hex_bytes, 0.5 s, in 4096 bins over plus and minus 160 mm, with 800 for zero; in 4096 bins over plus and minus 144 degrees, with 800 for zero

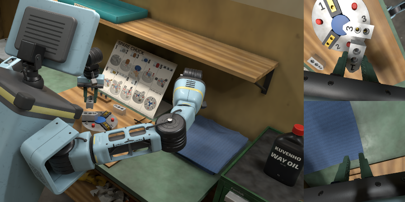R 215 732 1108, 0 100 -1, -68 0 -73, 22. L -193 749 1250, -1 100 0, -100 -1 -6, 31. Base. Camera 893, 6 50 86, 99 -11 0

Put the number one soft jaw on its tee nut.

800800800800800800CDDCD04858678027FF6B9FFF800800800
